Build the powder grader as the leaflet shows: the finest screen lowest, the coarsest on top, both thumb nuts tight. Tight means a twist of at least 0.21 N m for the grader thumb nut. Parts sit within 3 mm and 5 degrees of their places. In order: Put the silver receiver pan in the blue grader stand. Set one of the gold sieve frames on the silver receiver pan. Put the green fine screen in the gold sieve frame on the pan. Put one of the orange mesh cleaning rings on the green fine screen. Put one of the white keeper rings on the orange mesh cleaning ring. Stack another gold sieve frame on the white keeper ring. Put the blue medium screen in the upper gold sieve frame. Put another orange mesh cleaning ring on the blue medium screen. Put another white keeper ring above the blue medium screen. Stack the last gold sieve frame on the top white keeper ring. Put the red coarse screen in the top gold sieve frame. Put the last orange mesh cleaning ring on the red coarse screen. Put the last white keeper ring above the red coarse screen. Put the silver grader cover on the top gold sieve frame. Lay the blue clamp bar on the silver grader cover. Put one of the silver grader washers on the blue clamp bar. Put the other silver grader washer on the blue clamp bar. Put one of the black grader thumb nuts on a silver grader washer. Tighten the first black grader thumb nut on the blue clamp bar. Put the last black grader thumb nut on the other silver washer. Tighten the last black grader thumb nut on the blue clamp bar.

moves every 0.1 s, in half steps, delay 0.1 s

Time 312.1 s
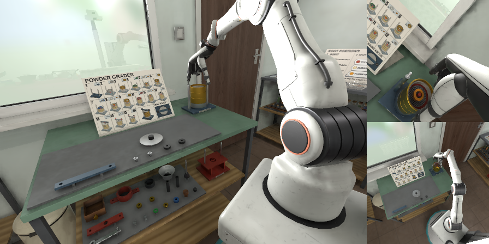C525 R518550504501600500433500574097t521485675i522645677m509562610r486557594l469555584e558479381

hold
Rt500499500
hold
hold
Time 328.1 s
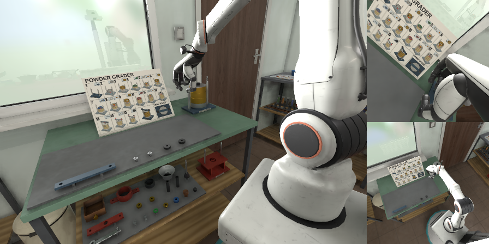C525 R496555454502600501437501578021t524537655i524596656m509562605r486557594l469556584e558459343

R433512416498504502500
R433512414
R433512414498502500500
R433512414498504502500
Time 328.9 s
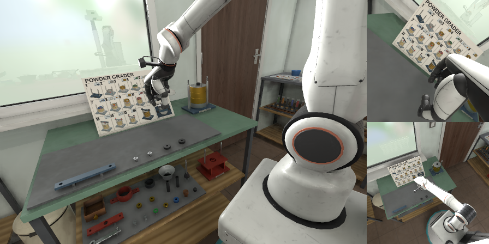C525 R467561417501600500441500581021t524537655i524596656m509562605r486557594l469556584e559457330

R433514412498504502500
R435514414
R435514414498502502500
R437514417498504500500
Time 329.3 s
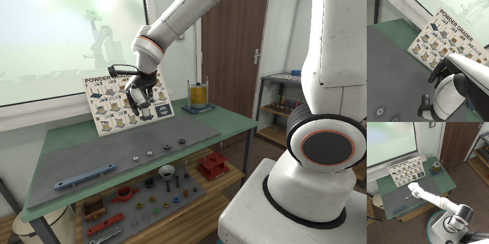C525 R452564398501600501444500583021t524537655i524596656m509562605r486557594l469556584e556457329

R435514416
R435514414498502502500
R435514414498504502500
R435516416
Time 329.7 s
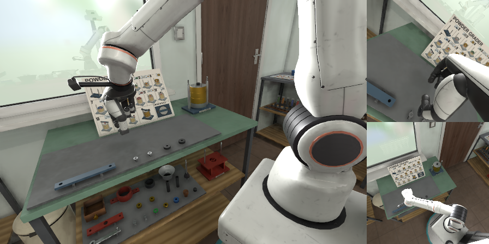C525 R437567380501600500446500584021t524537655i524596656m509562605r486557594l469556584e548458329

R436520419500502502500
R440528421500502502500
R446542427498502502500
R457556442
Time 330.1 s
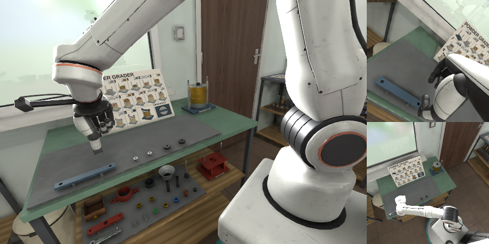C525 R422573362500600501448499586021t524537655i524596656m509562605r486557594l469556584e536462327

R466566455
R477560468
R488546481500500502500
R495528490
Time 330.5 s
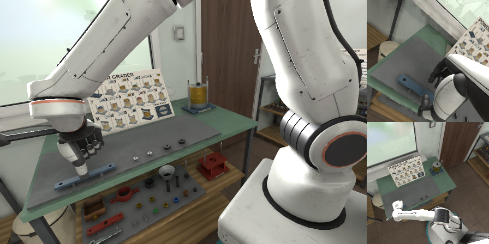C525 R415586353501600500449500586021t524537655i524596656m509562605r486557594l469556584e524467325

hold
hold
hold
hold
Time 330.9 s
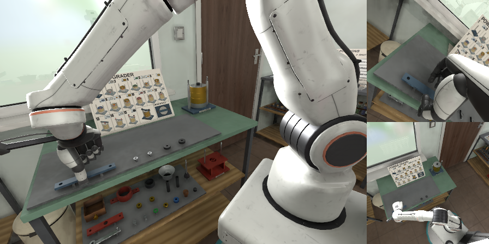C525 R414589352500600500449500586021t524537655i524596656m509562605r486557594l469556584e521469324

hold
R504500504
hold
hold
hold
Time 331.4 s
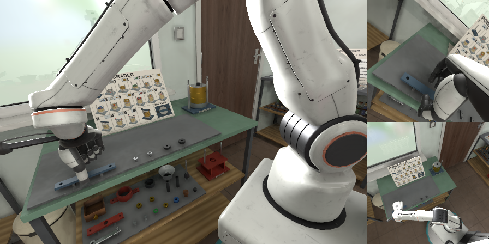C525 R414589353500600500449500586021t524537655i524596656m509562605r486557594l469556584e521469324

R502500500
R502504500
R504508500
R504508500
R502508502
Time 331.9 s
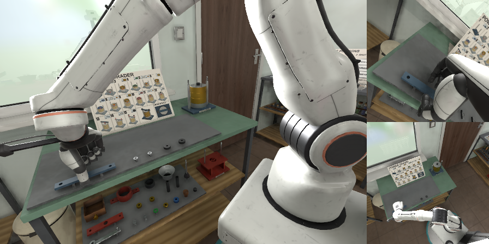C525 R415591353500600500449500586021t524537655i524596656m509562605r486557594l469556584e521469324

R502508502
R502508500
R502508500
R502506500
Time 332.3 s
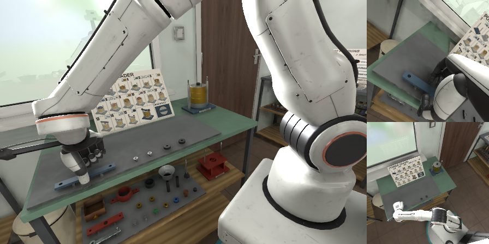C525 R415593353500600500449500586021t524537655i524596656m509562605r486557594l469556584e520470325

R502504500
R502504500
hold
R502502500
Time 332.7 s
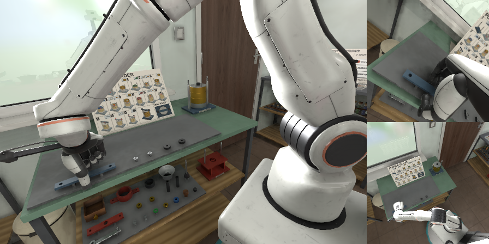C525 R414594353500600500449500586021t524537655i524596656m509562605r486557594l469556584e519470325

R502502500
R502502500
R502498500
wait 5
R502486500
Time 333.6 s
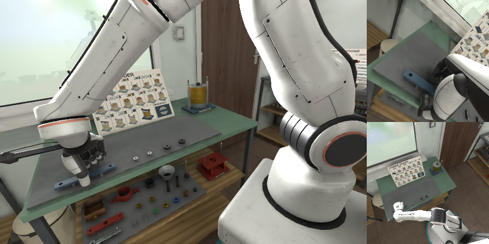C525 R414595353500600500449500586021t524537655i524596656m509562605r486557594l469556584e519470325

R502476500t500504500i500498501
R502478500t500506500i500496501
Ri500495500
Ri500494500
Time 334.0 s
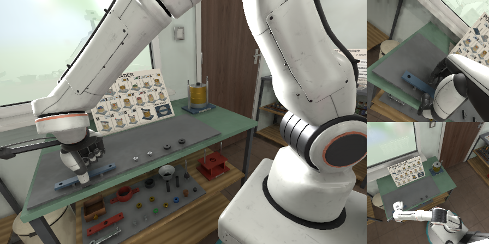C525 R414592353500600500449500586016t524540655i524594657m509562605r486557594l469556584e520469324

Ri501494500
Rt500501500i501494500
Rt500502500i501494500
Rt500503500i500494500
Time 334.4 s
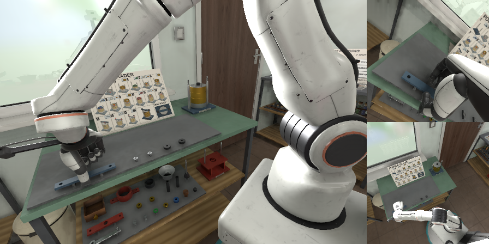C525 R414592353500600500449500586010t524543655i525587657m509562605r486557594l469556584e520469324

Rt500504500i500500499
Rt500504500
Rt501502498i501496498r500500499l501500500
Rt501505497i502490497m500500496r500500496l501500497
Rt501509495i502486495l501501496
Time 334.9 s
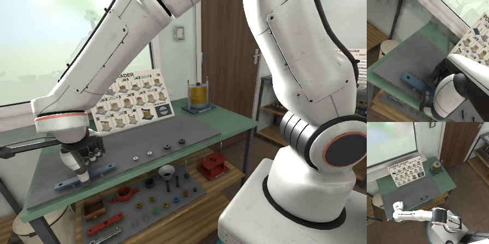C525 R414592353500600500449500586006t524546655i525586657m509562605r486557594l469556584e520469324

Rt501512495i502487494m500500495r500500496
Rt501514494i502487494m500500495r500500496l501501496
Rr500500496
Rm500500496r500501496l500501497
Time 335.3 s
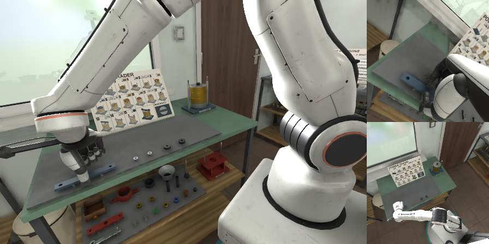C525 R414592353500600500449500586007t525545655i526583657m509562599r486557589l470557580e520469324

R502494500m500500496r500501496l500501497
R502486500
R502474500m500500496r499501496l500501497
R502464500
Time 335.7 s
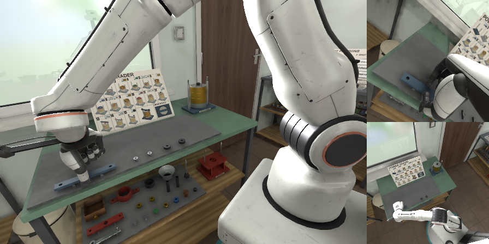C525 R415591353500600500449500586007t525545655i526583658m509562594r486558584l470558575e521469324

R502464500i502487493m500501497r499501497l500501498
R502468500
R502482500m500501498r500502498
hold
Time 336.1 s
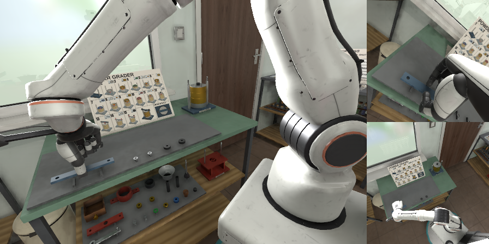C525 R415584353500600500449500586007t525545655i525583658m509563590r486559580l469559573e524467324

hold
R502496500
R504492502
R505480506
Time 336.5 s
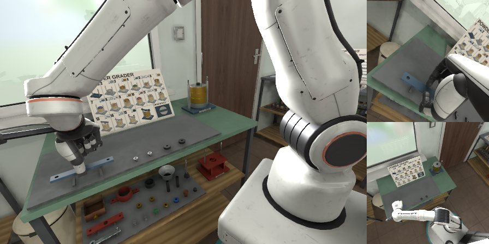C525 R414584353500600500449500586007t525545655i525583658m509564589r486560580l469559573e524467324

R511464515
R523444532
R536434549
R547442566
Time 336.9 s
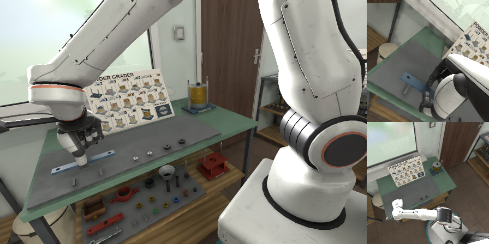C525 R417577357500600500449500586007t525545655i525583658m509564589r486560580l469559573e529465325

R554460579
R559472585
R559476587
R559478585500500500500
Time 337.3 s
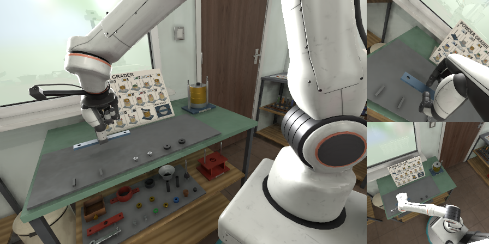C525 R428568373500600500449500586007t525545655i525583658m509564589r486560580l469559573e541460328

R561478587
R561478587
R561478587
R561480585502500498500
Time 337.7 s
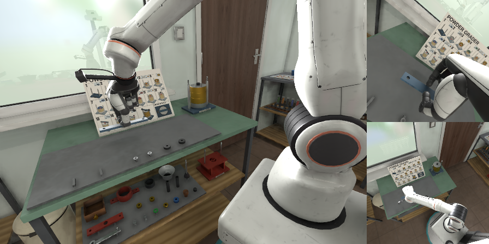C525 R441564392499600499448500586007t525545655i525583658m509564589r486560580l469559573e549458330

R561478587
R561478587
R561478587502500500500
R561478587
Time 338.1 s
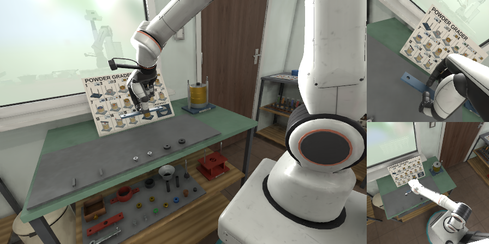C525 R454560411500600499448501585007t525545655i525583658m509564589r486560580l469559573e554458332

R561478587
R559480585
R561480585
R563480587t501513494i503486492
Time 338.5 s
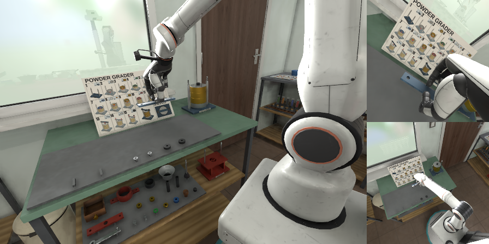C525 R467556430500600499447501585007t525545655i525583658m509564589r486560580l469559573e555458335

R561480587
R561480587502500498500
R561478585
R561478585
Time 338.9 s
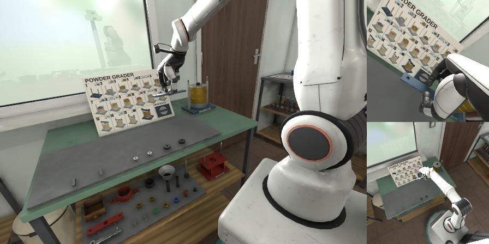C525 R480552449500600499447501585007t525544655i526583657m509564589r486560580l469559573e555459341

R561480585502500500500
R561482585
R561480585
R561478585
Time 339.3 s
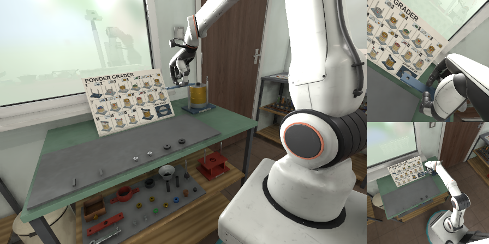C525 R493548468500600499447501585007t525544655i526583657m509564589r486560580l469559573e554462351

R561480585502500500500
R561480583
R559480583
R558480581502500498500
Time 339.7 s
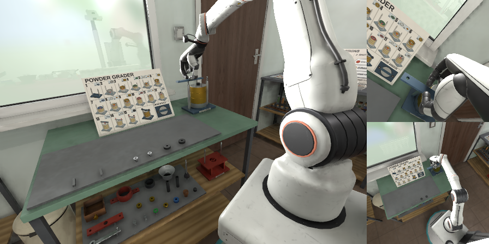C525 R507545487500600499446501584007t525544655i526583657m509564589r486560580l469559573e555467364

R550486570
R536498549502500500500
R518510524
R505508506
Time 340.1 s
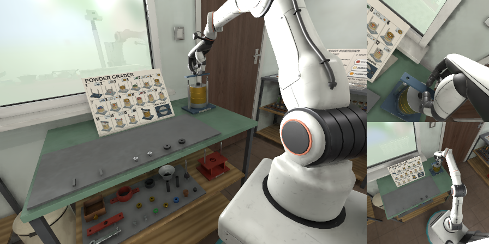C525 R518543502501600499446502584007t524544655i526583657m509564589r486560580l469559573e557475377

R502500500
hold
hold
hold
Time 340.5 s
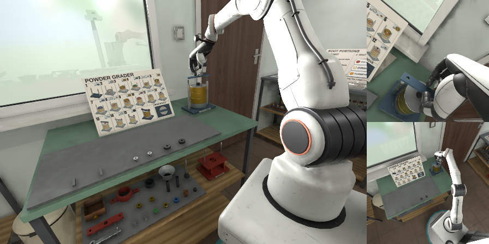C525 R518544504501600499446501584007t525544655i526583657m509564589r486560580l469559573e557476378

hold
R498496496
R498496494
hold
hold
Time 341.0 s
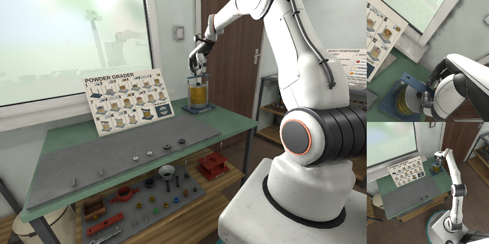C525 R518544503501600500446501584007t525544655i526583657m509564589r486560580l469559573e557475377

hold
hold
R500500498
R498502498500502500500
R498502498
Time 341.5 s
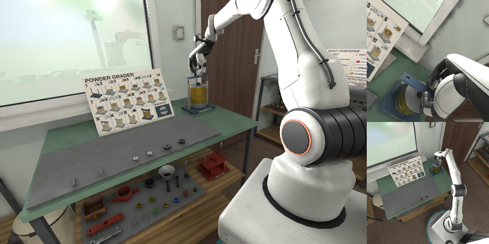C525 R518545503501600500446501584007t524544655i526583657m509564589r486560580l469559573e557475377

R498500500
R500500500
R500500500
R500500498
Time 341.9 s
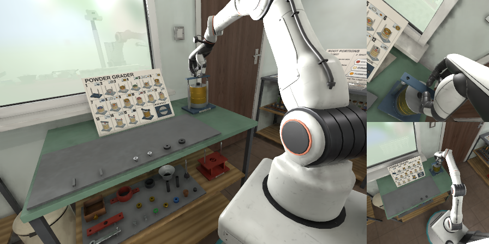C525 R518546504501600499447501585007t525544655i526583657m509564589r486560580l469559573e557476378

R500502498
R498502498
R500502498
R500502496t501513495
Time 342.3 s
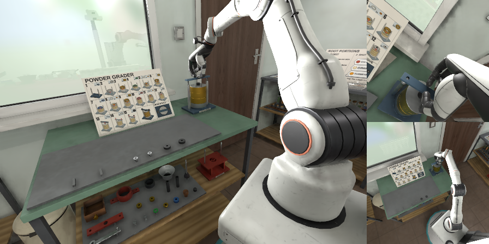C525 R517547504501600499447501585007t525544655i526583657m509564589r486560580l469559573e557476378

hold
hold
hold
hold
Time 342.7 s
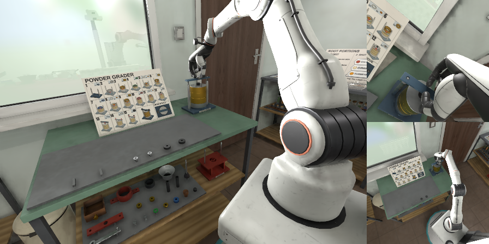C525 R518548504501600500447501585007t525544656i526582657m509564589r486560580l469559573e557476378

hold
R500500498
R500506498
R500508496
R500508496
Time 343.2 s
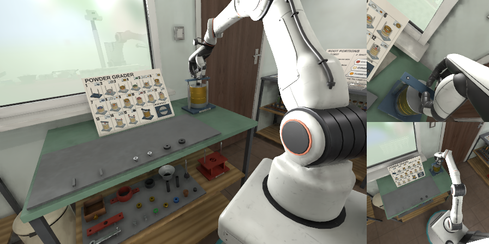C525 R517549504501600500447501585007t525544656i526582657m509564589r486560580l469559573e557476378

R500508496
R500508496
R500506498
R500504498
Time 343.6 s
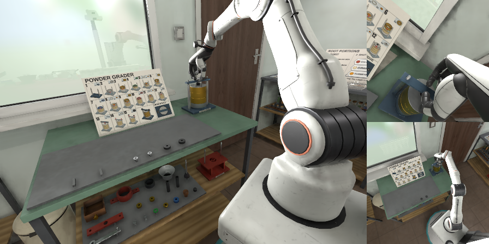C525 R517551504501600500447501585007t525544656i526582657m509564589r486560580l469559573e557476378

R500502496
R500502496
hold
R500502498
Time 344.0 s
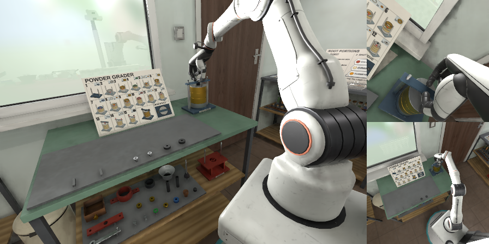C525 R517552504501600500447501585007t525544656i526582657m509564589r486560580l469559573e557476378

R500496498
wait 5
R500498496t500507497i501493496
Rt499500500i500499500
Rt500499500i500501500
Rt500498500i500502500
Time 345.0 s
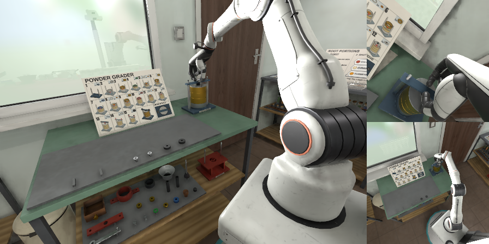C525 R517552504501600500447501585008t525544656i526582657m509564589r486560580l469559573e557476378

R502498498t501497500i500503500
Rt500495500i499508500m500499505r500498503l500499502
Rt500499499i499506500m500498510r500497509l500499505
Rt499501499m500499512r500500507l500498506
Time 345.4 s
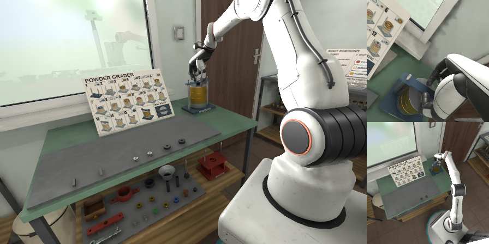C525 R518553504501600500447501585013t525541656i526587657m509563590r486560580l469559573e557476378

Rt500503499m500500509r500499504
Rm500500506r500500503l502497505
R500492498
R500482498r500500503l501499504
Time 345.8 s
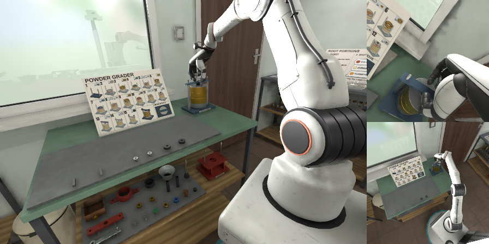C525 R518553504501600500447501585012t525542655i525590657m509562603r486558588l469556580e557476378

R505480492m499500501r500500503
R511486485502502502500r500500503l500500502
R513494483r500499502l500500501
R514498481500500500500
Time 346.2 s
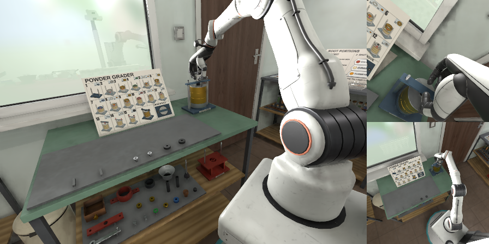C525 R519550503500600500447500585012t525543655i525590657m509561605r486558592l470555584e557475376

R511500487
R507500493
hold
hold
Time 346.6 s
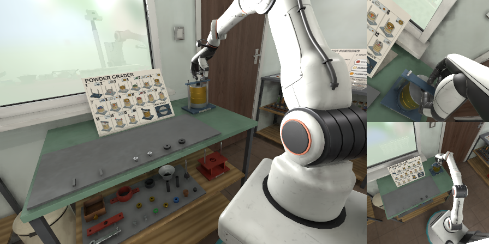C525 R521550500500600500447500585012t525543655i525590657m508561605r486557593l470555584e558473374

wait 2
R500500498
hold
R500502498
R500502496
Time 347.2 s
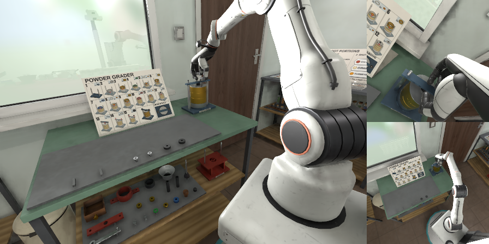C525 R521550500500600500447500585012t525543655i525590657m508561605r486557593l470555584e558473374

R500502496
R500500498
R500502498
hold
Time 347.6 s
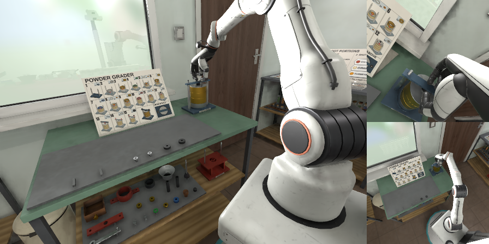C525 R521551500500600500447500585012t525543655i525590657m508561605r486557593l470555584e558473374

R502502496
hold
R500496498
hold
